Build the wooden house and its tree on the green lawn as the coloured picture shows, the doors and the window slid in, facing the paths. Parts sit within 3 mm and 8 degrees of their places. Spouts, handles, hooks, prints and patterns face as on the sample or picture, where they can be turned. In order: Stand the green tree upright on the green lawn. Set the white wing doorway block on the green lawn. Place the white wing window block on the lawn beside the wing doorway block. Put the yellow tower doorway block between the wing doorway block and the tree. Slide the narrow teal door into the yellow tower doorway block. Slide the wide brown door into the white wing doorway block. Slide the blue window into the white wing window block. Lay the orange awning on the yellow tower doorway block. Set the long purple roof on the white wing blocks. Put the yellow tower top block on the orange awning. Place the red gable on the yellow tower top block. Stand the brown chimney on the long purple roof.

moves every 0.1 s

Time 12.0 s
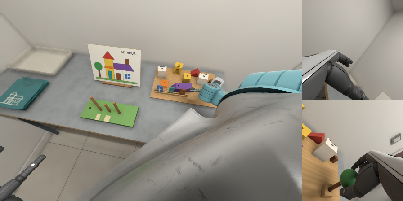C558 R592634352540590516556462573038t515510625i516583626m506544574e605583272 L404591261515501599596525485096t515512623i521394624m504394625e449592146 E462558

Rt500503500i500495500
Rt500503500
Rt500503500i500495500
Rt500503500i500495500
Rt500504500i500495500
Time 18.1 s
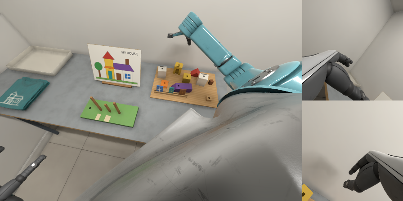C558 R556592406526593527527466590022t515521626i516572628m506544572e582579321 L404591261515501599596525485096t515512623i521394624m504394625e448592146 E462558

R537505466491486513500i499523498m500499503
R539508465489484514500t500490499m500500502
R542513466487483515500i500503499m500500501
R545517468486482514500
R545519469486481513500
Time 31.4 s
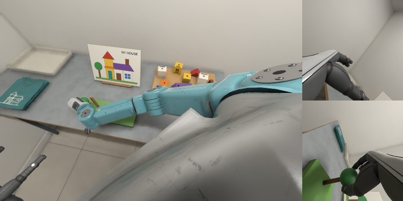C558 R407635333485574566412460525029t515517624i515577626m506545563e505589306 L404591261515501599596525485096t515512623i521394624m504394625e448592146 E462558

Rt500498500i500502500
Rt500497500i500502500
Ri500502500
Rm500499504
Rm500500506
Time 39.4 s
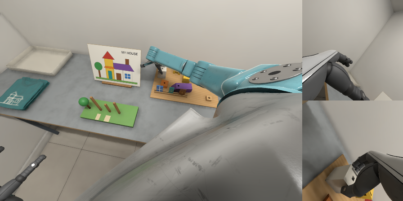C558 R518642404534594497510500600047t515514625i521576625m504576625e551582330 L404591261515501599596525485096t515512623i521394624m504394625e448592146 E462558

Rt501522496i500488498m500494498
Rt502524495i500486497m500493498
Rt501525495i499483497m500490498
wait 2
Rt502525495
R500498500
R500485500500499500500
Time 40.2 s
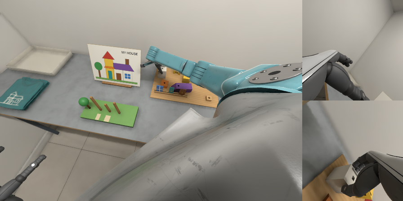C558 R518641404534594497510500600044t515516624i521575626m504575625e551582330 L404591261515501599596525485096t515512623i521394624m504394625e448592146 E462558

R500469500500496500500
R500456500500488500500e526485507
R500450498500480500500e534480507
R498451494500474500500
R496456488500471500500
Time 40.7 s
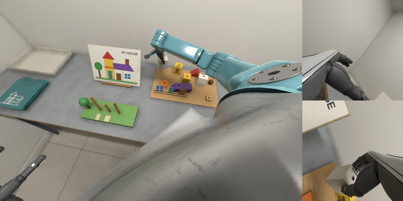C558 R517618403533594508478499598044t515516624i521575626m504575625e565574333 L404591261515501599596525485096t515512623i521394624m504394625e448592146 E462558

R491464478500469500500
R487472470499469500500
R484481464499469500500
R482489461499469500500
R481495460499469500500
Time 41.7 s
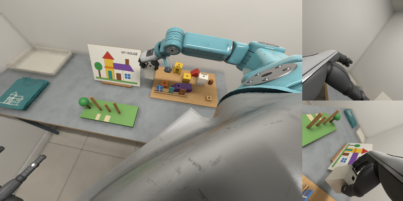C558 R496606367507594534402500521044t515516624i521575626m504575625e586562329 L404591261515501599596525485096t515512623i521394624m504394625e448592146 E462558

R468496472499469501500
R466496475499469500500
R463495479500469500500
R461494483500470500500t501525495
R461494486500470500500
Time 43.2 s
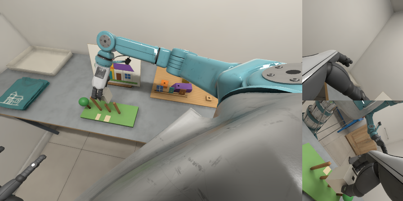C558 R440611330467594506480499402044t515516624i521575626m504575625e526571335 L404591261515501599596525485096t515512623i521394624m504394625e449592146 E462558

R491517486
R496510494500499500500
hold
R500500500
hold
R500500500
R500502499
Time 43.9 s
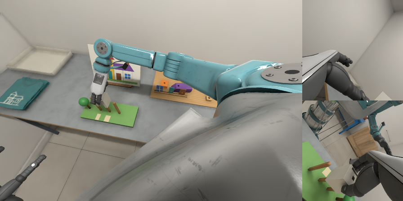C558 R439615327467594506482500402044t515516624i521575626m504575625e523573333 L404591261515501599596525485096t515512623i521394624m504394625e448592146 E462558

R501505499499500500500
R501507499
R501508500
R500510500
R500513500t500525494i500484496e500501499
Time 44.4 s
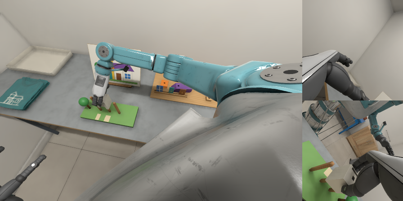C558 R439619327467594505482499402044t515516624i521575626m504575625e523574332 L404591261515501599596525485096t515512623i521394624m504394625e448592146 E462558

R500516500
R500519500
R500523500
R500525500
R500527500
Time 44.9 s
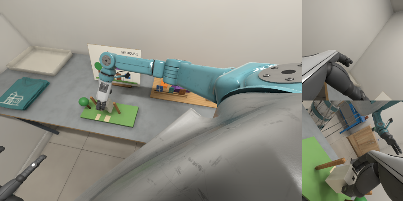C558 R439628327467594505482499402044t514516624i521575625m504575625e522577329 L404591261515501599596525485096t515512623i521394624m504394625e448592146 E462558

R500526500
R500521500
R500515500
R500508500t502525495
hold
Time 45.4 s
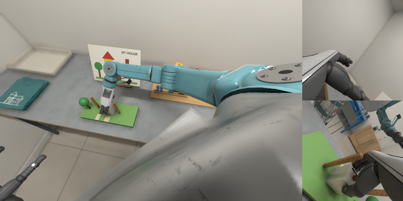C558 R439639327467594505482499402044t514516624i521574625m504575625e520580326 L403591261515501599596525485096t515512623i521394624m504394625e448592146 E462558

hold
Rt501513499i500492499m500495499
Rt500501500i500500501m500499500
Rt500499500i500501500m500501500
Rt500499500i500502500m500502500
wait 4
R500485500t500495500i500506500m500506500
R500469500500502500500t501494500i500508500m500508500
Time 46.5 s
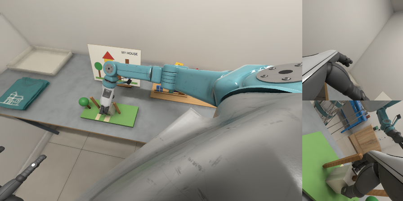C558 R439637327467594505482499402051t514512624i521578626m504579626e521580327 L404591261515501599596525485096t515512623i521394624m504394625e448592146 E462558

R505458503500508501500t501495500
R511456507500514501500t501498500
R523466515501521501500t501500500e545494516
R532480522501527502500e556496512
R538492525501529503500
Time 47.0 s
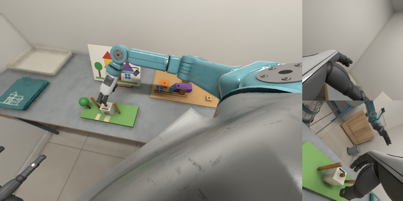C558 R448619333468593517453500412062t515508624i521585626m504585626e540577334 L404591261515501599596525485096t515512623i521394624m504394625e448592146 E462558

R538497525501529503500
R538500525501529502500
R538502524501529501500
R538503523501529501500
R538504523502529501500
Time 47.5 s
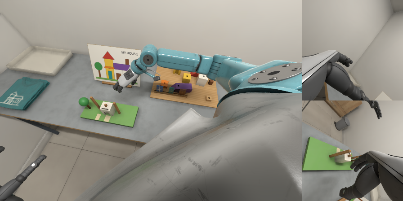C558 R469619347479592534414499448062t515508624i521585626m504585626e568575332 L403591261515501599596525485096t515512623i521394624m504394625e448592146 E462558

R539505522502530501500
R540505520502530501500
R541505518503529501500
R541506517503529500500
R541507517502530500500
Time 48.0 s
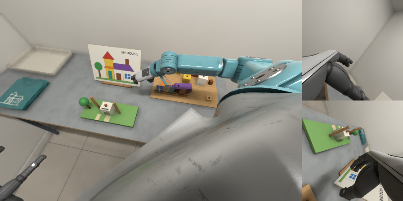C558 R489621357497590544400499494062t515508624i521585626m504585626e586571324 L403591261515501599596525485096t515512623i521394624m504394625e448592146 E462558

R541507516502530499500
R542507514503530499500
R542508513503530499500
R543508513502530499500
R543507514502530498500
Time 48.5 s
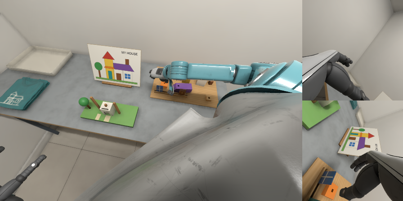C558 R515625365524588541415499552062t515508624i521585626m504585626e594571317 L403591261515501599596525485096t515512623i521394624m504394625e448592146 E462558

R543507514502530498500
R542508514502529498500
R543508514501529497500
R543507515501530497500
R543507515501530497500
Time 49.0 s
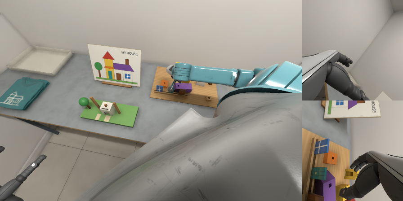C558 R539629372546586524454500589062t515508624i521585626m504585626e595574314 L403591261515501599596525485096t515512623i521394624m504394625e448592146 E462558

R543506516501529497500
R543506516501529497500
R543506517500529497500
R544506517500529498500
R545506518500528498500e492503506
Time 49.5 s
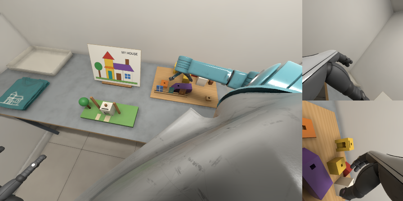C558 R562632380555583496507500600062t515508624i521585626m504585626e591578313 L404591261515501599596525485096t515512623i521394624m504394625e448592146 E462558

R544506516500522498500
R541505515500515498500
R533504511500508499500
R525503508500503499500
R513502505
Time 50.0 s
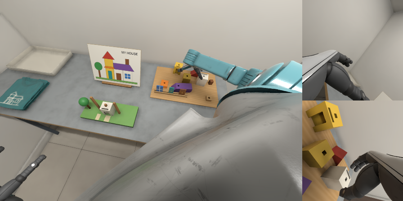C558 R582634386555582482532500595062t515508624i521585626m504585626e591577315 L404591261515501599596525485096t515512623i521394624m504394625e448592146 E462558

R504501502
hold
hold
R502508499
R505516499
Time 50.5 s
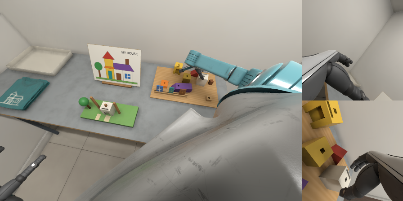C558 R584637386555582482532500595062t515508624i521585626m504585626e591577315 L404591261515501599596525485096t515512623i521394624m504394625e448592146 E462558

R506519499500500501500
R505516499
R502509499
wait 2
R500500500
Rt500503500i500498500m500497500
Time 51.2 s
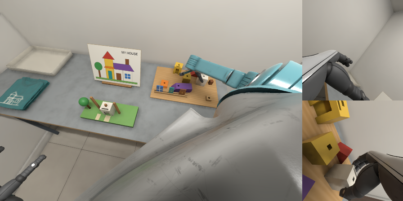C558 R585642386554582482532500595062t515508624i521585626m504585626e590579314 L404591261515501599596525485096t515512623i521394624m504394625e448592146 E462558

Rt500505500i500496500m500495500
Ri500496500m500495500
Rt500505500i500495500m500495500
Rt500504500i500495500m500495500
Rt500504500i500495500m500495500
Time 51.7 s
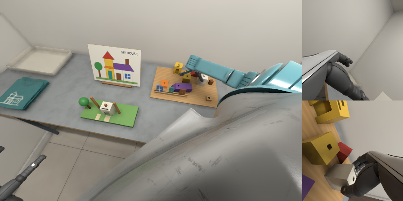C558 R585642386554582482532500595050t515514625i521579626m504578626e590579314 L404591261515501599596525485096t515512623i521394624m504394625e448592146 E462558

Rt500504500i500494500m500494500
Rt500501500i500499500m500499500
Rt500510499i500494499m500497499
Rt501519497i500489498m500495498
Rt502525495i499485497m500492498
Rm500492498
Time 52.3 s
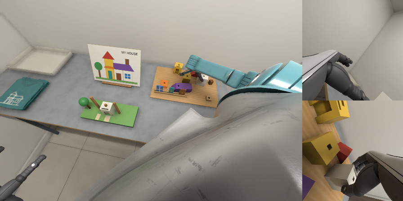C558 R585642386554582482532500595045t515516624i521576626m504576625e590579314 L404591261515501599596525485096t515512623i521394624m504394625e448592146 E462558

Rt502525495i499483497m500490498
hold
Rt501525495
R500498500
R499486500
R495472500
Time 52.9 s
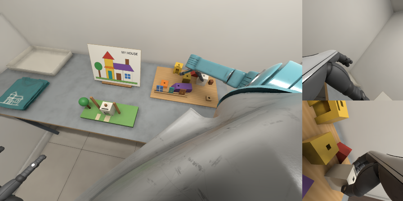C558 R585640386554582482532500595044t515516625i521575626m504575626e591578314 L404591261515501599596525485096t515512623i521394624m504394625e448592146 E462558

R480467499500498500500
R464468497500495500500
R455472496500488499500
R453475496500481499500
R455479495500476500500e503491505
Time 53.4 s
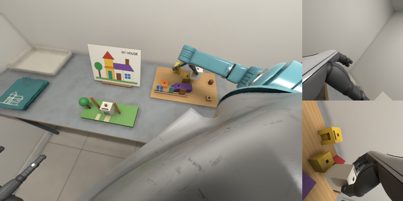C558 R567624385557582492515500599044t515516625i521575626m504575626e591576317 L404591261515501599596525485096t515512623i521394624m504394625e449592146 E462558

R457481494500472501500
R458483493499471500500
R459483492499471500500
R460483492500471500500
R460484491500471501500
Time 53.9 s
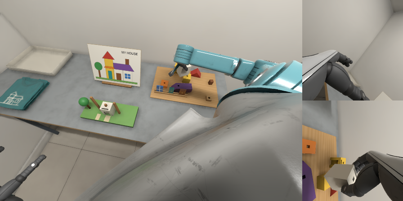C558 R547616383555582518468500595044t515516625i521575626m504575626e594570318 L404591261515501599596525485096t515512623i521394624m504394625e449592146 E462558

R460485491500471501500
R460485490500471500500
R460485490500471500500
R460485489499471500500
R461485489499471500500
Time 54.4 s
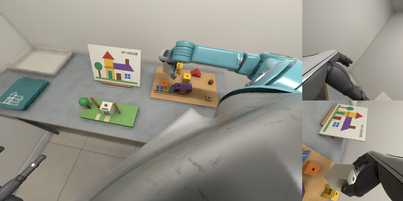C558 R525608379538582544424500565044t515516625i521575626m504575626e594565321 L404591261515501599596525485096t515512623i521394624m504394625e449592146 E462558

R461485490500471501500
R461486490500471501500
R461486489500471500500
R461486487499471500500
R462487486499471501500
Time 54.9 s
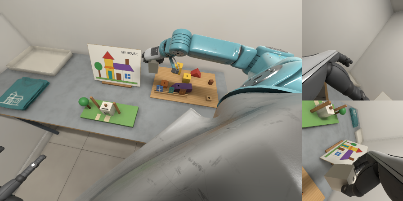C558 R500599372507582557401501512044t515516625i521575626m504575626e590563326 L404591261515501599596525485096t515512623i521394624m504394625e449592146 E462558

R463488483500471501500
R464489481500471500500
R465490478500471500500
R467492476500471500500
R469494472500471500500
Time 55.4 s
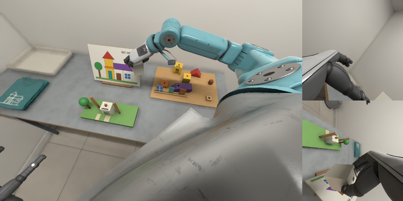C558 R480594362477582552409500459044t515516625i521575626m504575626e580565331 L404591261515501599596525485096t515512623i521394624m504394625e449592146 E462558

R471495469500470500500
R474497467500470500500
R476499466500471500500
R477501464500471500500
R478502463500471500500
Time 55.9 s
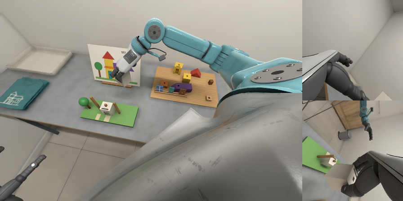C558 R465593343453582533443500418044t515516625i521575626m504575626e566569335 L404591261515501599596525485096t515512623i521394624m504394625e449592146 E462558

R478505462500472500500
R477508463500474500500
R481517469500480500500
R487525478500487500500
R494527488500494500500
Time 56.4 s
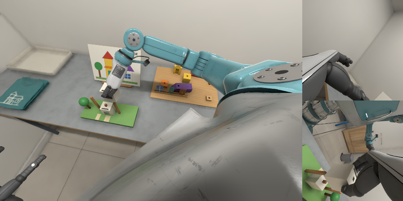C558 R454600325444582511481500402044t515516625i521575626m504575626e551575335 L404591261515501599596525485096t515512623i521394624m504394625e449592146 E462558

R498522496500498500500
R500513500
hold
R500500500
Rt500525494i500484496
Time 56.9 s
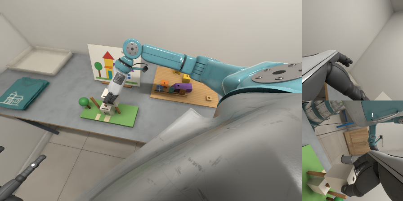C558 R454606324444582510482500402044t515516625i521575626m504575626e550578333 L404591261515501599596525485096t515512623i521394624m504394625e449592146 E462558

R500500500
R500503501
R500506501500499500500
R500507500
R500508500
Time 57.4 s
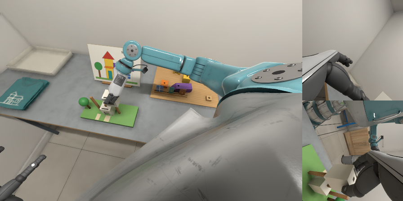C558 R454608324444582510483500401044t514516624i521575625m504575626e550578333 L404591261515501599596525485096t515512623i521394624m504394625e448592146 E462558

R500510500
R500514500
R500517501
R500520501
R501524500
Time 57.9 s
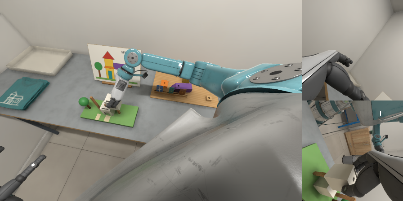C558 R454616324444582509483500401044t514516624i521575625m504575626e550581331 L404591261515501599596525485096t515512623i521394624m504394625e448592146 E462558

R501527500
R500530500t502525495
R500532500
R500532500
R500529500
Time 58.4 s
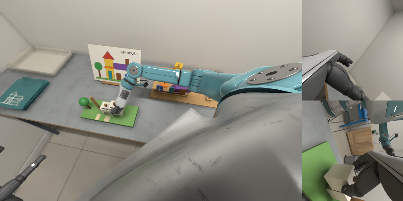C558 R454632324444582509483500401044t515516624i521575625m504575626e549587326 L404591261515501599596525485096t515512623i521394624m504394625e449592146 E462558

R500523500
R500515500
R501507500
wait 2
R500501500t501513498i500492499m500495499
Rt499500500i500499500m500499500
Rt500499500i500501500m500501500
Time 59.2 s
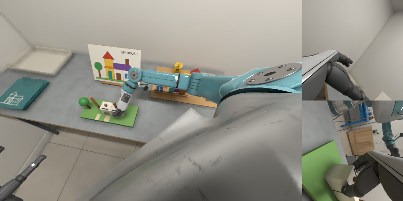C558 R454639324444582510483500401046t515515624i521575626m504575626e548589324 L404591261515501599596525485096t515512623i521394624m504394625e448592146 E462558

Rt500499500i500502500m500502500
hold
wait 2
R500485500500501499500t501494500i500506500m500507500
R500469500500503499500t501492500i500508500m500508500
R502458503499510497500t500494500
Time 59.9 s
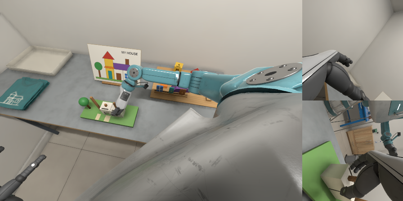C558 R454633324445583511481500402058t515509624i521582626m504583626e550587326 L404591261515501599596525485096t515512623i521394624m504394625e449592146 E462558

R506456506498517494500t500499500e514482514
R512463512497523492500
R519475517496526491500
R522485521495527492500
R524490523494527492500
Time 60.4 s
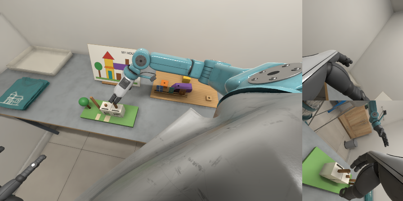C558 R462617332464590525444501417062t515508624i521585626m504585626e560579331 L404591261515501599596525485096t515512623i521394624m504394625e448592146 E462558

R524493524493528493500
R524495525492528493500
R525497526492527494500
R525499526491527495500
R525500526491528496500
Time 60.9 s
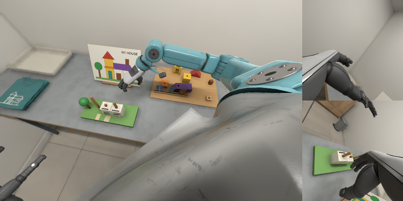C558 R476615345488597523411500455062t515508624i521585626m504585626e571574331 L404591261515501599596525485096t515512623i521394624m504394625e448592146 E462558

R525502526491528496500
R525504526490527497500
R526505526490527499500
R526506527491527500500
R526508527491527500500
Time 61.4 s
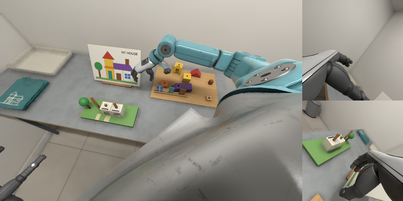C558 R489617357500600510400500500062t515508624i521585626m504585626e580570329 L404591261515501599596525485096t515512623i521394624m504394625e448592146 E462558

R525509526490527502500
R526509526490527503500
R527510525491527503500
R527511525492528504500
R526511525492528505500
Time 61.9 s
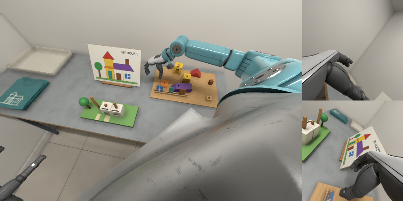C558 R504622372495599491415500553062t515508624i521585626m504585626e588567325 L404591261515501599596525485096t515512623i521394624m504394625e448592146 E462558

R527511525492527506500
R528511525493527507500
R528510524494527507500
R528509524495527508500
R528509524496527508500
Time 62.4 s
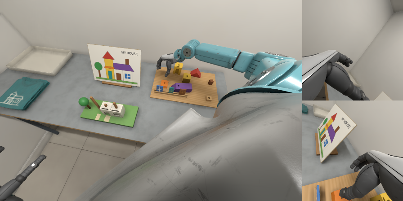C558 R518628385475596486451500587062t515508624i521585626m504585626e593566322 L404591261515501599596525485096t515512623i521394624m504394625e448592146 E462558

R529509523497527509500
R529508522498528509500
R529507522498528509500
R529506522499527510500
R529506522501527510500
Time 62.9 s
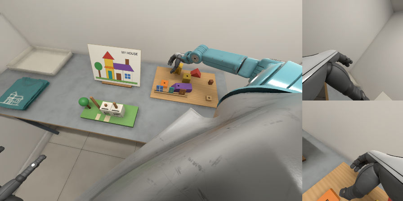C558 R533631397455589500500500600062t515508624i521585626m504585626e596569316 L404591261515501599596525485096t515512623i521394624m504394625e448592146 E462558

R531506522501527509500
R531506522502523508500
R530506523502518506500
R526505520501511503500
R519503516501506502500
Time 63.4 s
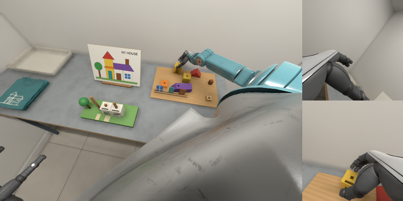C558 R547634409447583519535500594062t515508624i521585626m504585626e594577312 L404591261515501599596525485096t515512623i521394624m504394625e448592146 E462558

R511502509
hold
hold
hold
hold
R497509500
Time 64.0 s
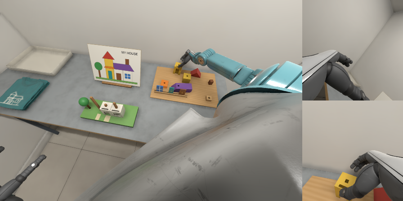C558 R551634412447582522538500593062t515508624i521585626m504585626e593577313 L404591261515501599596525485096t515512623i521394624m504394625e448592146 E462558

R495517501500500499500
R495519502
R496515502
R498509501
hold
